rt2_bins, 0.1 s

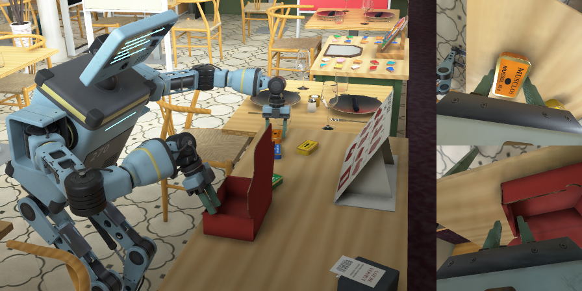R 568 -118 882, 44 5 -89, -14 99 -1, 34. L 487 623 799, 4 -17 -98, 97 26 0, 57. Base. Camera 1196 -1307 1692, -41 81 -42, 90 44 -4

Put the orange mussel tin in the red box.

0 128 128 128 128 128 128 176 128 125 140 128 128 130 137 128 128 128
